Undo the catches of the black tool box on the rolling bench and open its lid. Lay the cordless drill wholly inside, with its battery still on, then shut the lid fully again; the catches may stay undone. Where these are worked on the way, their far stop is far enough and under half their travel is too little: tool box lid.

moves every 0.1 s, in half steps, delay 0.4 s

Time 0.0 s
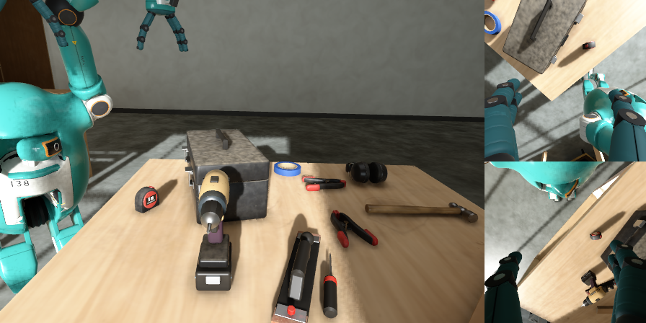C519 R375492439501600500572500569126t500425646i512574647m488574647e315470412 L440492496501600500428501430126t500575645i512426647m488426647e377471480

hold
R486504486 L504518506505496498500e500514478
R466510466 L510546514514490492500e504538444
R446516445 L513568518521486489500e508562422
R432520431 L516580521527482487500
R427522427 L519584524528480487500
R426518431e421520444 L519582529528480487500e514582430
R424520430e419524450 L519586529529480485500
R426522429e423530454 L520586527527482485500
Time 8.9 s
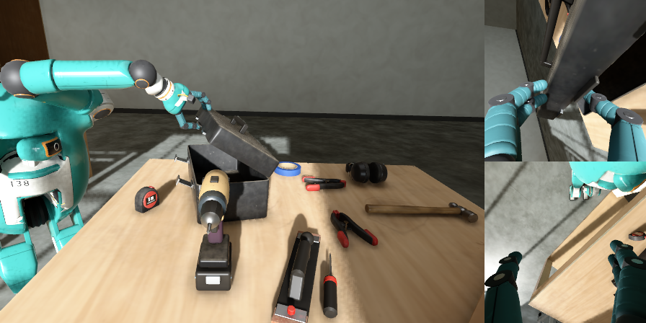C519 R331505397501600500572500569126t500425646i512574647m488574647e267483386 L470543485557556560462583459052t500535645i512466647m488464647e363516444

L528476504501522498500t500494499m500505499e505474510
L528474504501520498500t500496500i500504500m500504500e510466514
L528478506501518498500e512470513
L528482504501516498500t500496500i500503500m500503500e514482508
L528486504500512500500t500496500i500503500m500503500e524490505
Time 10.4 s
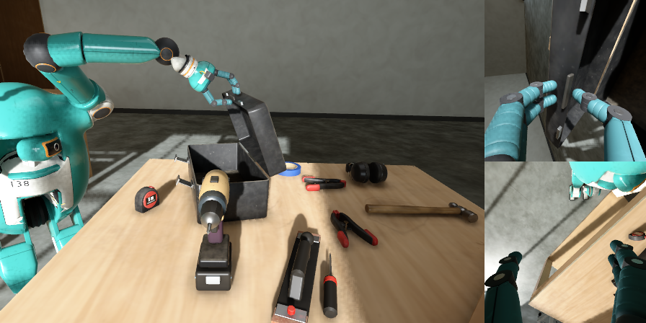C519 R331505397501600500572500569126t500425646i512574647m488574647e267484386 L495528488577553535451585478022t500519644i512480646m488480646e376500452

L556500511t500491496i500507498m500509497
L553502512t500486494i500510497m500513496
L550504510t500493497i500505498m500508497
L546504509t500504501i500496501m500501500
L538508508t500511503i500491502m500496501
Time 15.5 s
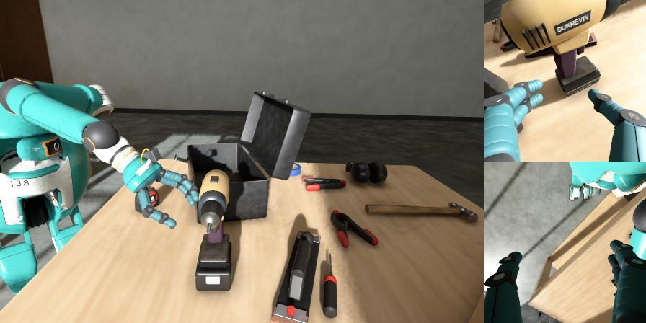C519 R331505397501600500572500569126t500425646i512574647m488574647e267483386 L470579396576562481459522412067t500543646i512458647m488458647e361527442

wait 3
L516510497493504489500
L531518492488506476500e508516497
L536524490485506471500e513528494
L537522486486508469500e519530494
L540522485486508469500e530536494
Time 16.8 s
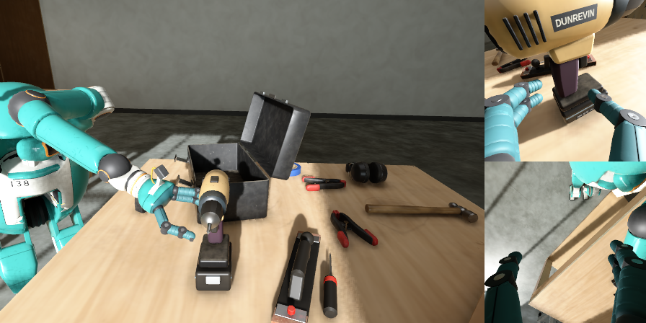C519 R331505397501600500572500569126t500425646i512574647m488574647e267483386 L481585392588535468459522412067t500543646i512458647m488458647e366534440

L534504485499500497500t500499500i500501500m500501500
L534502485t500492498i500506499m500506499
L532504484t500496500i500504500m500504500
L532502484t500491498i500507499m500507499e545496506
L519500488t500483495i500514497m500514497e530498505
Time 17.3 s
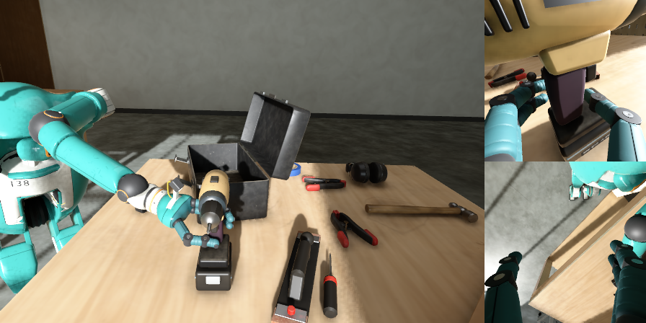C519 R331505397501600500572500569126t500425646i512574647m488574647e267483386 L493587388590522464459522412048t500533646i512468647m488468647e376547440

L506502496500502500500t500497500i500503500m500503500e510500502
Lt500505502i500498501m500498501
Lt500503503i500500502m500500502
Lt500498502i500503501m500503501
Lt500496500
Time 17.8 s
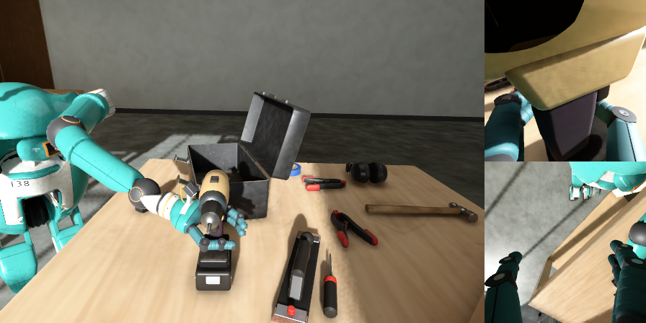C519 R331505397501600500572500569126t500425646i512574647m488574647e267484386 L500588385591522464459522411026t500521643i512477645m488477645e386550442

Lt500495500i500505500m500505500
Lt500495500i500506500m500505500
Lt500495500m500505500
Lt500495500i500506500m500505500
Lt500495500i500506500m500505500
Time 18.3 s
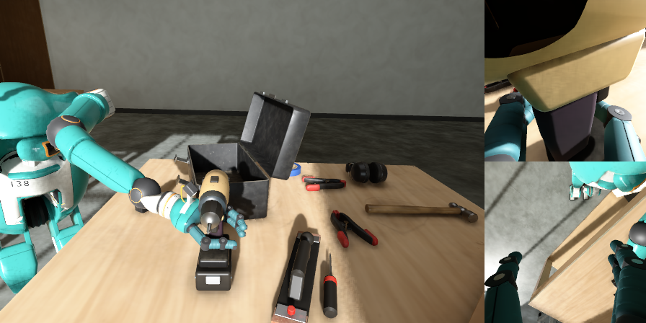C519 R331505397501600500572500569126t500425646i512574647m488574647e267483386 L500588385590522463459522412027t500522646i512478647m488478647e386550442

Lt500495500i500506500m500505500
Lt500495500i500506500m500505500
Lt500495500i500506500m500506500
Lt500495500i500506500m500506500
Lt500501500i500505500m500506500
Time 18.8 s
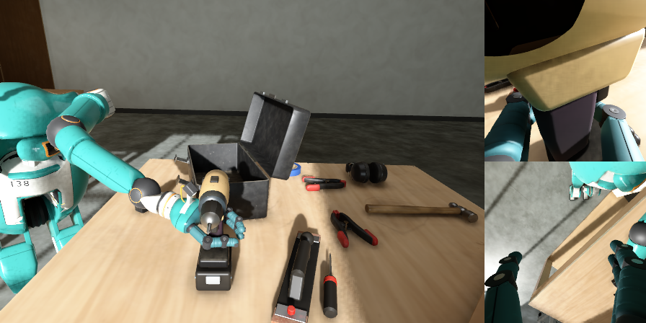C519 R331505397501600500572500569126t500425646i512574647m488574647e267483386 L500588385590522463459522412012t500515645i512486647m488485647e386550442

Lt500499499i500501499m500501499
Lt500489495i500507496m500507496
Lt500479489i500514492m500513492
Lt500474485i500519490m500518490
Lt500478487m500514493
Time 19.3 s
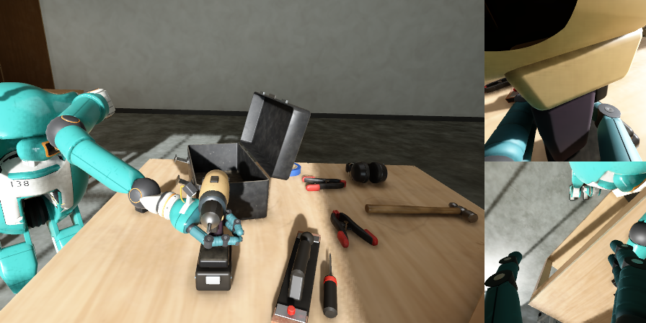C519 R331505397501600500572500569126t500425646i512574647m488574647e267483386 L500588384590522463459522412000t500511646i512494647m488493647e386550442

Li500515493
Li500514493
hold
L501494503
L501472503
L500446504502500501500
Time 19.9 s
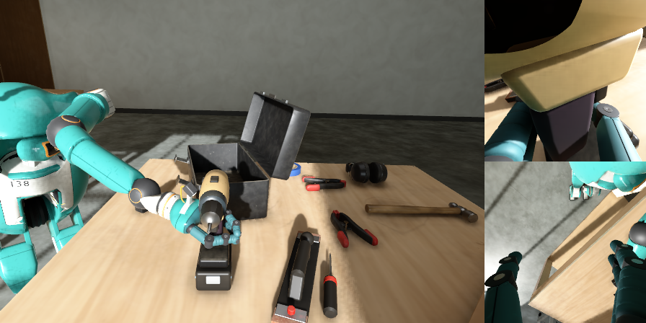C519 R331505397501600500572500569126t500425646i512574647m488574647e267483386 L500588384590522463459521412000t500505643i512499644m488500643e386550442

L501424513507500505500e474482495
L500418528510500512500e470482495
L494416545513500522500
L493428557517502528500
L497440565520502531500
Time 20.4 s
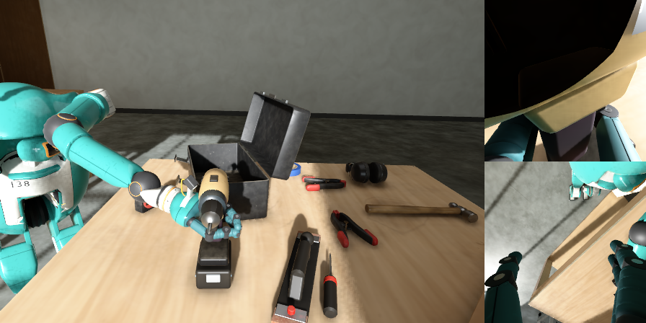C519 R332505397500600500572500569126t500425646i512574647m488574647e267484386 L500583385590524463458522412000t500504643i512499644m488500643e384548441

L498452568521500534500
L496452567521500534500
L495450569521500534500
L496452573522500532500
L497454576522502532500
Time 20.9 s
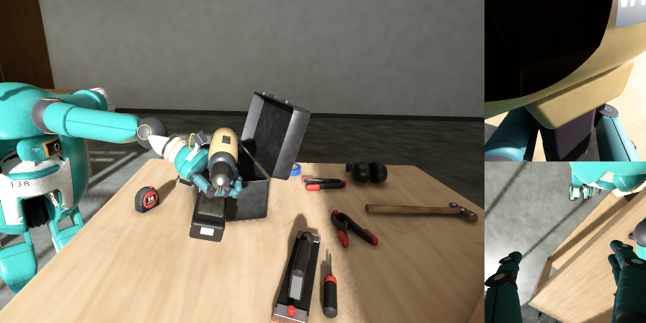C519 R332505397501600500572500569126t500425646i512574647m488574647e267484386 L499566399582547468452527416000t500504643i512499644m488500643e379538441

L495458575522502532500
L496458578523502530500
L495462580525504529500
L493464585525506529500
L492468589524510526500
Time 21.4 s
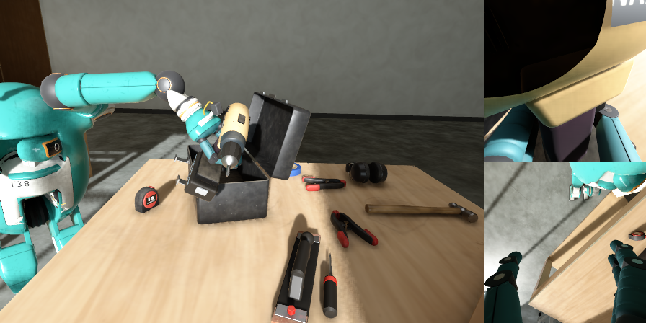C519 R332505397501600500572500569126t500425646i512574647m488574647e267484386 L498557418565573481444530423000t500504643i512499644m488500643e386523444

L490470593525512524500
L487474596523516524500e530466528
L484478599522520521500m500512494e522466526
L483482601521524519500e512466524
L482486594520526516500i500514493e510474519
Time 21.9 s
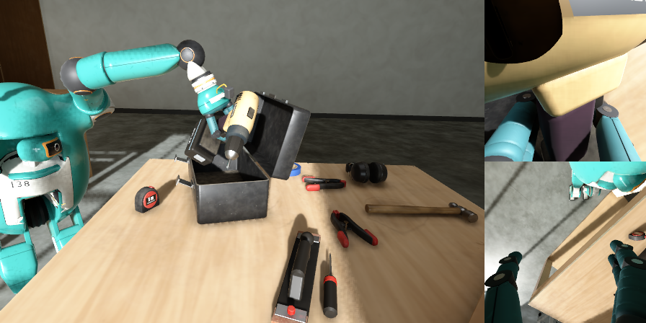C519 R332505397501600500572500569126t500425646i512574647m488574647e267484386 L497550442545589498432533435000t500504643i512499644m488500643e396514450

L485482580515522512500t500479486i500514492m500512493e508474518
L487486562511516511500t500479487e504478517
L491492535506510507500e503488510
Le499494504
hold
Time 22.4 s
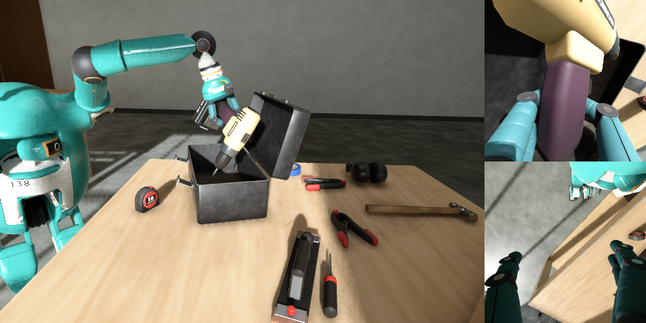C519 R332505397501600500572500569126t500425646i512574647m488574647e267483386 L493547468531595510415532457000t500504643i512500644m488500643e401506455

hold
Lm500512494
hold
L496490500496500500500
L494488500
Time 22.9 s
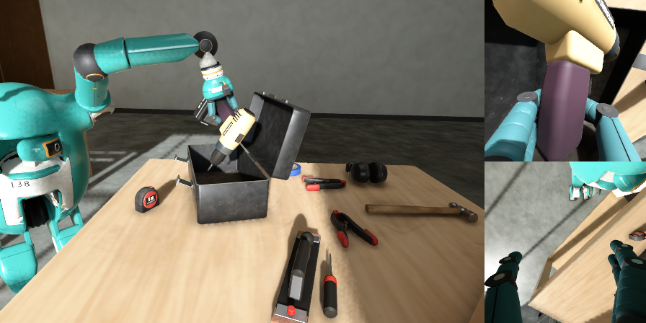C519 R332505397500600500572500569126t500425646i512574647m488574647e267484386 L492547475528595513412531464000t500504643i512500644m488500643e402505457

hold
hold
hold
hold
L500510506492494514500e527494519
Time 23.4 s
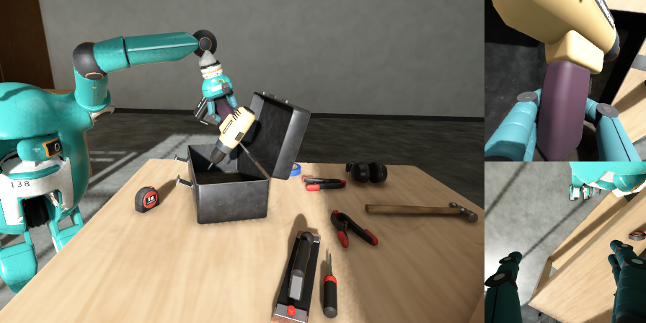C519 R332505397500600500572500569126t500425646i512574647m488574647e267484386 L492547475529595512412531464000t500504643i512500644m488500643e402504457

L501532515486490527500e548498531
L502550518485490528500e553506531
L499556513486492525500e542510525
L498562506489496517500e528520511
L497562501493498508500e517522500
L496562499496498505500e508524495
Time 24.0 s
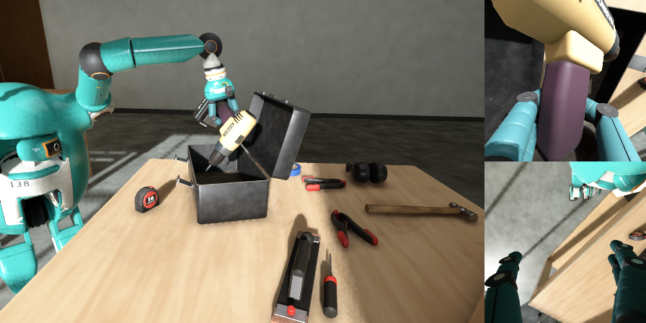C519 R331505397501600500572500569126t500425646i512574647m488574647e267484386 L492551476519598509411521459000t500504643i512500644m488500643e407504460

L496558500496498505500e510522497
L495558502495498507500e511522500
L497552503495498507500e513522501
L495536507493498506500e513512505
L493522512493496508500e515502512
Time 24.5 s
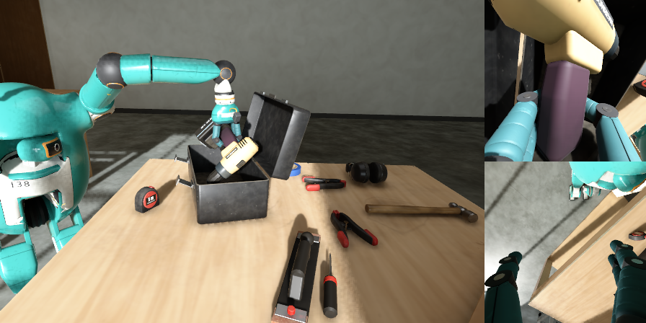C519 R332505397501600500572500569126t500425646i512574647m488574647e267483386 L492570478506600503411507454000t500504643i512500644m488500643e414511461

L492512516492494510500e517498517
L490516515491494512500e519500518
L492516516489494511500e519500518
L492520516491494512500e520506516
L491520514492494510500e518510513
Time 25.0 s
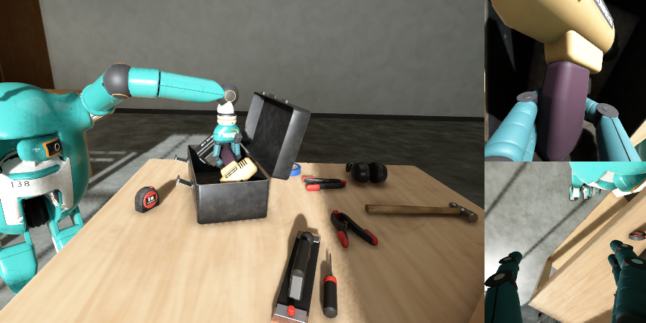C519 R332505397501600500572500569126t500425646i512574647m488574647e267483386 L491585479500600500412500452000t500504643i512500644m488500643e418517461

L491522514493496508500i500515492e517510513
L490522515495496509500m500513493e516506515
L490524515496494509500e516508515
L491524514495494509500e515512512
L491520512495494509500
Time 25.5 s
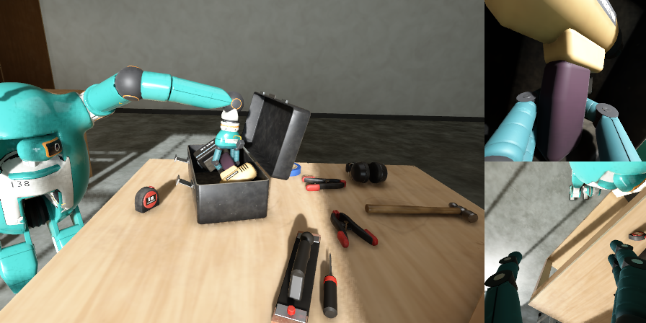C519 R332505397500600500572500569126t500425646i512574647m488574647e267484386 L489592483489599492416486447000t500504643i512500644m488500643e425519466

L493512506
hold
L498494499502500501500
hold
hold
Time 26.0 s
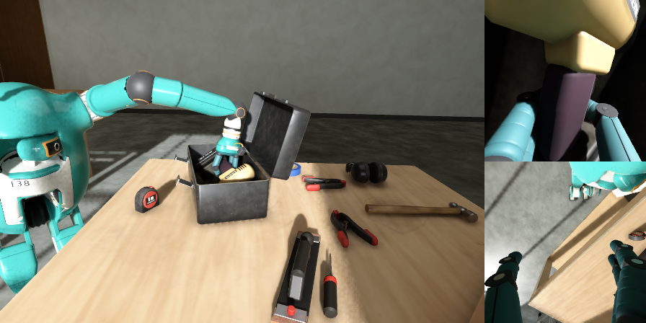C519 R332505397500600500572500569126t500425646i512574647m488574647e267484386 L486599488480597485421475444000t500503643i512500644m488499643e430522471

hold
L497500501
L497510501503500497500t500485491i500511494m500510495
L498508499t500495497i500504498m500504498
Lt500501500i500499500m500499500
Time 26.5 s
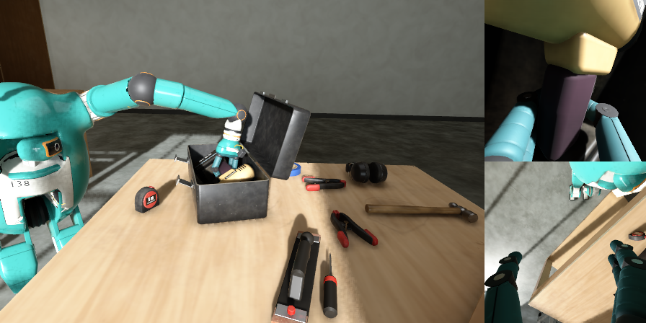C519 R332505397501600500572500569126t500425646i512574647m488574647e267483386 L486600488479597484421474445000t500503643i512500644m488499643e431523471

Lt500502500i500498500m500498500
Lt500503500i500497500m500497500
Lt500504500i500496500m500497500
Lt500514501i500483501m500485502
Lt500518502i500480502m500477502
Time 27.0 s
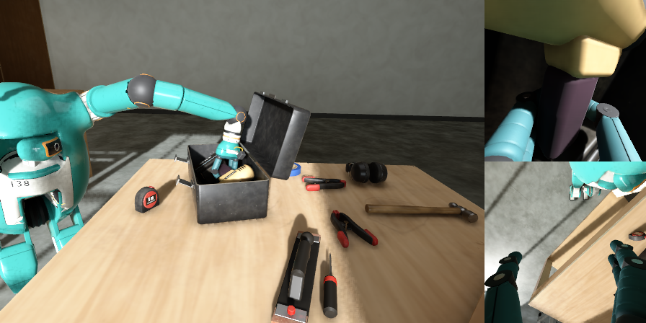C519 R332505397500600500572500569126t500425646i512574647m488574647e267483386 L486602488480597485421475444000t500505643i512498644m488497644e430524471

Lt500516502i500481502m500477502
Lt500510501m500488501
Lm500497501
hold
L499498502t500505500i500495500m500497500
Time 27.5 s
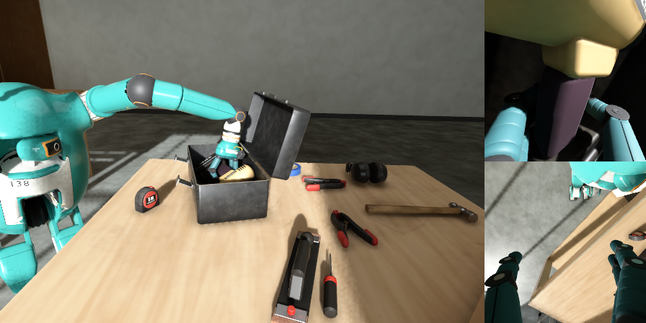C519 R331505397501600500572500569126t500425646i512574647m488574647e267483386 L486602488481597486421476444021t500520645i512482645m488481645e430524470

L498492506t500513500i500487500m500488500
L498484510t500514500i500486500m500487500
L499478513
L502472511
L507454509
L511438511m500499500
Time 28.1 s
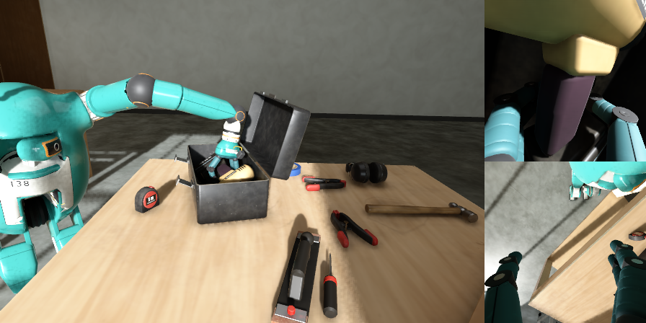C519 R331505397501600500572500569126t500425646i512574647m488574647e267484386 L486601488481597486421476444043t500531645i512471646m488470646e430524470

L512432509503500499500
L509432504505502493500t500496500i500504500m500504500e490464505
L504436491508508484500t500488500i500512500m500512500
L497442480514512475500t500493500i500505500m500505500
L494448476515514472500t500498500
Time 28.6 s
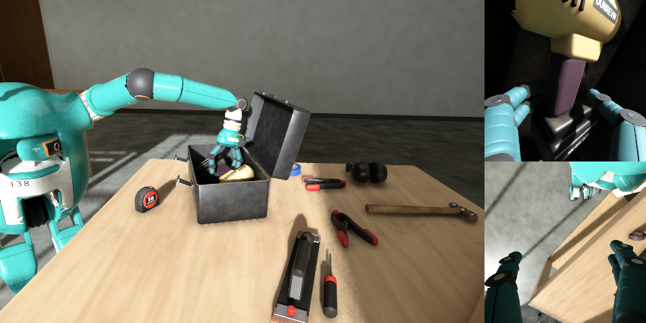C519 R331505397501600500572500569126t500425646i512574647m488574647e267483386 L487590491481597486421476444064t500541645i512460646m488460647e430519472

L494454476515514472500t500496500i500504500m500505500
L496456477518514470500t500489498i500509499m500509499
L498456478518514470500t500497500i500503500m500503500e432488459
L501452479518510470500t500494499i500504500m500505499
L506448483518506468500t500502501i500500501m500499500
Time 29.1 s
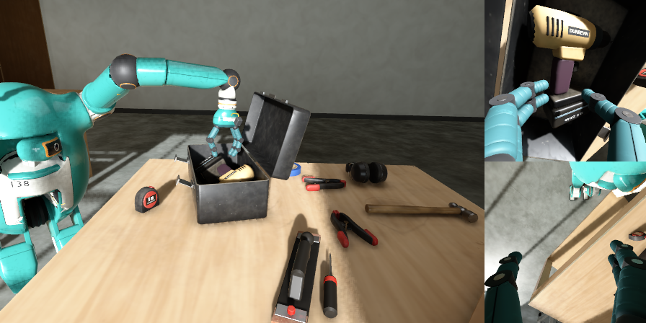C519 R331505397501600500572500569126t500425646i512574647m488574647e267484386 L488574489497600496414495449050t500533645i512467646m488467647e420510466

L516446491518504468500
L527440497518500468500
L538438506518492470500
L544436513518488470500t500501500e500514494
L547436516518486470500e505512498
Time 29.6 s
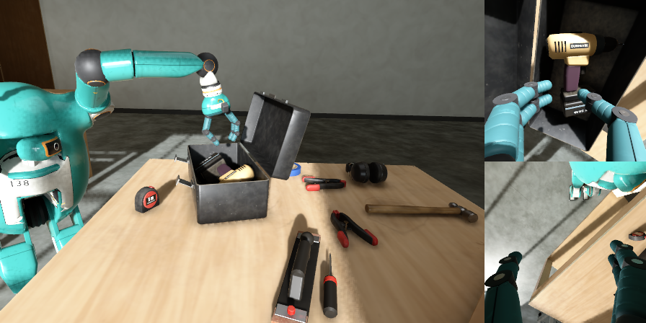C519 R331505397501600500572500569126t500425646i512574647m488574647e267483386 L489561483526596511412528461037t500527645i512473646m488473646e402509455

L548436514518486470500
L550436515517486468500
L549438517516486470500
L552440515518488470500
L554448516516488474500
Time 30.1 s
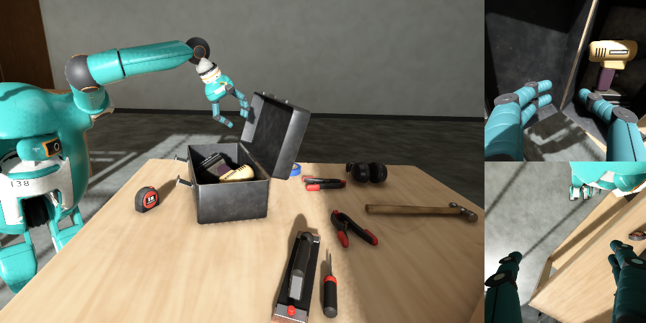C519 R331505397501600500572500569126t500425646i512574647m488574647e267483386 L499543486550582529428558462040t500529645i512472647m488472646e399512452

L560472516510492480500
L565500516t500498500i500502500m500503500e547508529
L561516515501500496500t500496499i500504499e548506531
L553522514t500498500i500502500e541508528
L529528509t500495499i500505499m500503500
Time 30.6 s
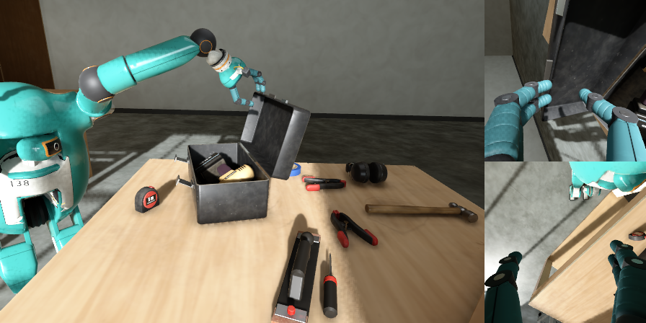C519 R331505397501600500572500569126t500425646i512574647m488574647e267483386 L514525490564560548451580466040t500529645i512472647m488472646e408519453

L507530503t500500501i500499500m500500501
L497520497i500499500
Lm500499500
Lt500501500
L499500502
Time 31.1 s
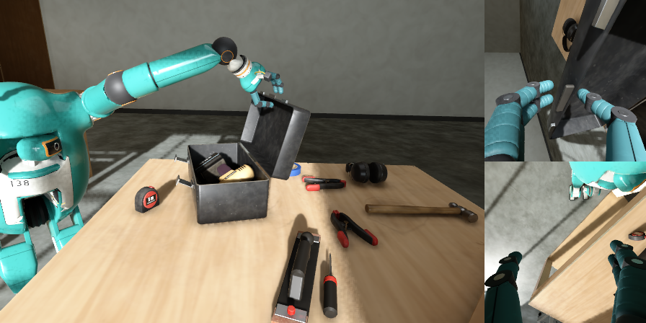C519 R331505397501600500572500569126t500425646i512574647m488574647e267483386 L528529494566556550456583466034t500526645i512475646m488475646e419522460

hold
L496498499t500497500i500502500m500503500
L477492493500502500500t500495499i500503500
L455488489500504500500t500497500
L438486487500504500500t500496499m500503499
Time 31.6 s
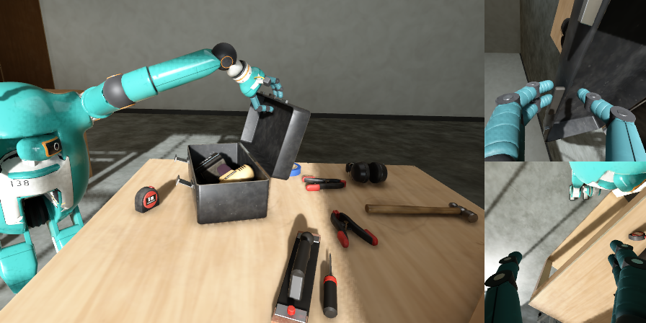C519 R331505397501600500572500569126t500425646i512574647m488574647e267483386 L528531494567556550456583466035t500527646i512475646m488474646e418524459

L433486485500504500500t500489496i500508498m500510497e436490465
L429488484t500482493i500513496m500516495e434492466
L425494484i500512496m500514496e431500467
L421502483t500508504i500497502m500498502e430510469
L422510481t500515505i500493503m500492503e429514473
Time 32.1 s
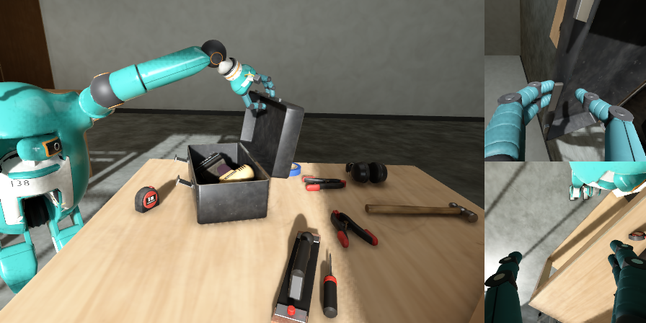C519 R331505397500600500572500569126t500425646i512574647m488574647e267483386 L519529492568556548455583467029t500523645i512477646m488475647e410523454

L425518482501498503500t500516504i500492503m500490503e434520477
L431520484t500508501i500493501m500492501e434520481
L438520487i500494500m500494500
L446518490500496500500t500502499m500497499
L460512498500492500500i500498499m500498499
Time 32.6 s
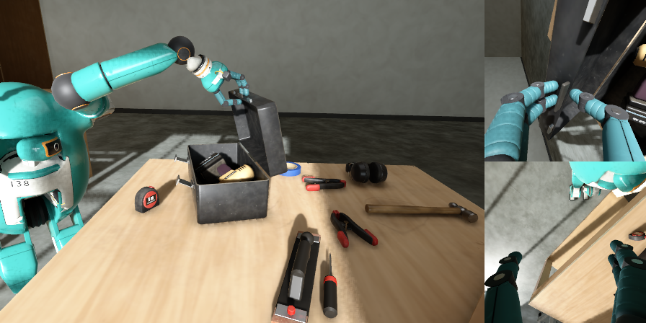C519 R331505397501600500572500569126t500425646i512574647m488574647e267483386 L499529487569555547455583468020t500518645i512480646m488481646e390523445

L477502504500490500500t500504500i500498499m500498499
L486496508502490501500t500504500i500497500m500496500
L486498508502488501500t500505500i500496500m500496500
L486504503500488500500t500506500i500495500m500495500
L485508501501490498500t500505500i500496500m500496500
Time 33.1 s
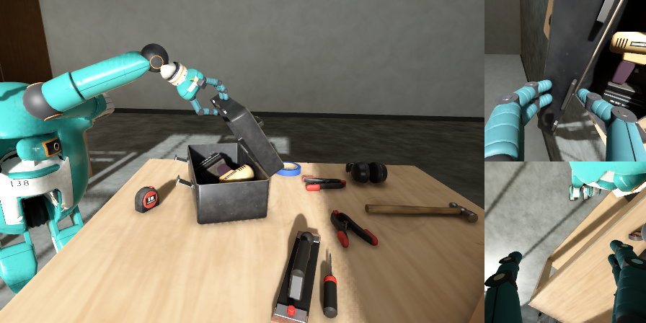C519 R331505397501600500572500569126t500425646i512574647m488574647e267483386 L483534485567555549456583467039t500528645i512472647m488473647e375529441

L485512501501490498500t500507500i500495500m500494500
L483516500500488500500t500506500i500495500m500495500
L483518500502488501500t500507500i500494500m500494500
L484516498503488499500t500505500i500494500m500495500
L484518498501486498500t500505499i500494500m500494500
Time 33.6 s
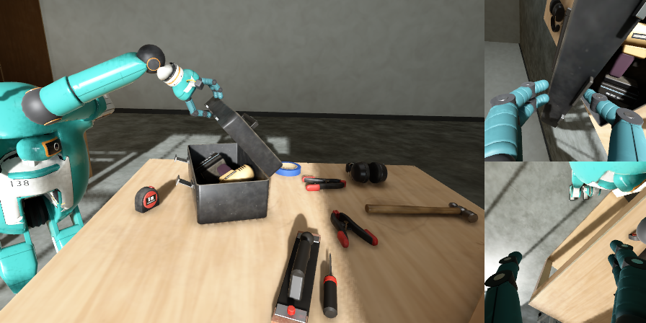C519 R331505397501600500572500569126t500425646i512574647m488574647e267483386 L478534486562555556459584463052t500537646i512467647m488467647e375533441

L484520498500486500500t500505499i500494500m500494500
L483524500499486502500i500495500m500495500e496512499
L485524501499486502500e496510499
L489514500500490500500t500499501m500498500
Lt500497501
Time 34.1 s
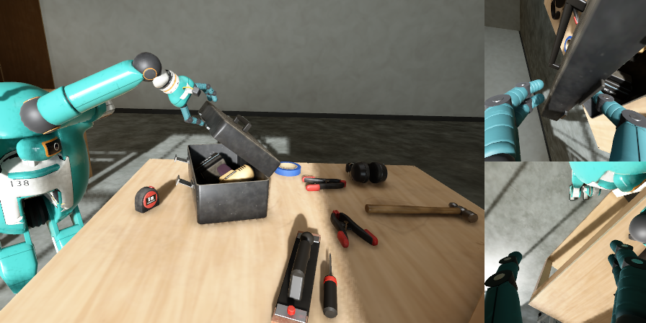C519 R331505397501600500572500569126t500425646i512574647m488574647e267483386 L473539486556554563465584460070t500547645i512460647m488460647e373538440

L500500500t500495501
Lt500494501
L500502500t500497500i500496500m500496500
L493512502500494500500t500498500
L487524501499486502500t500501500i500495500m500495500
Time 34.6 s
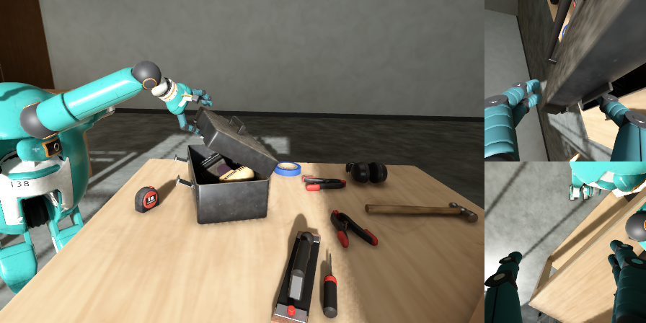C519 R331505397501600500572500569126t500425646i512574647m488574647e267484386 L470543486549554568468584456080t500552645i512455647m488455647e372541440

L485530501497482501500
L482532502497480501500t500502500i500496500m500496500
L481538504497480501500t500504500i500496500m500496500
L481544504495478502500t500502500
L483544504492476503500t500503500i500496500m500496500e512510502
L486540503495478502500e512506502
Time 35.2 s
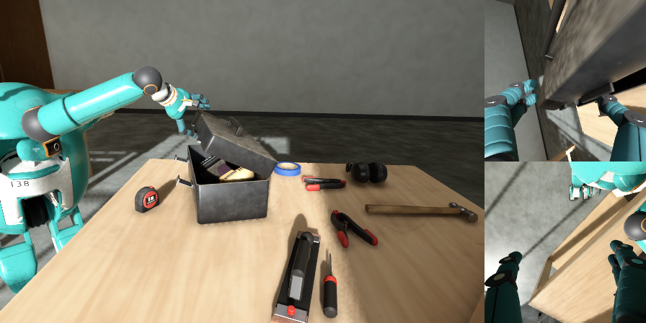C519 R331505397501600500572500569126t500425646i512574647m488574647e267484386 L467547486543555571471583453084t500552645i512450647m488450647e373544440

L487536501495482502500
L489532500495486502500
L491522501497490501500t500498501
L496516500498492499500
L497512501498494499500t500497501
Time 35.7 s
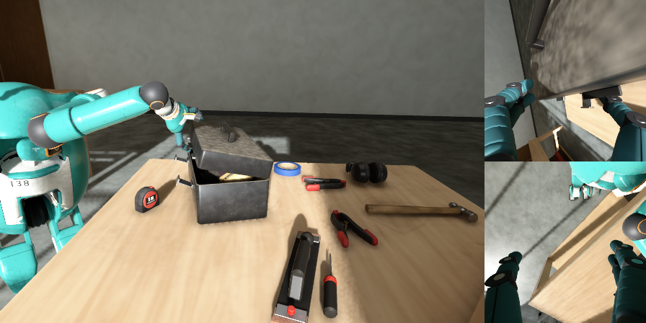C519 R331505397501600500572500569126t500425646i512574647m488574647e267483386 L462559487527559576481581444096t500559645i512445647m488445647e375548440

L500510500497496501500t500496501
L500508500497496501500
L500508500498496499500t500495501
L500508500
L502508501498496499500t500495500
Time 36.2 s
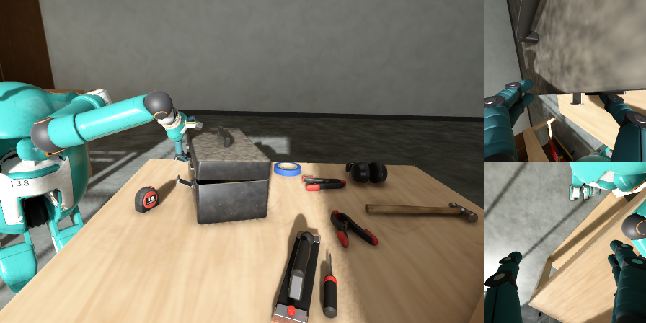C519 R331505397501600500572500569126t500425646i512574647m488574647e267483386 L460565487519561577485579441098t500560645i512445647m488445647e376551441

L501508503t500495500
L501508503500496500500t500495500
L501508503500496500500t500495500
L501508503498496499500t500495500
L501508503498496499500
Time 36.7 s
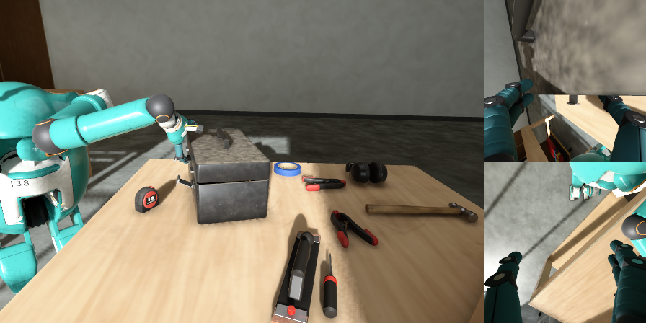C519 R331505397501600500572500569126t500425646i512574647m488574647e267483386 L459568487517562577487578439096t500558646i512445647m488445647e377552441

L501510503
hold
L500502500500498500500
Lt500500501
hold
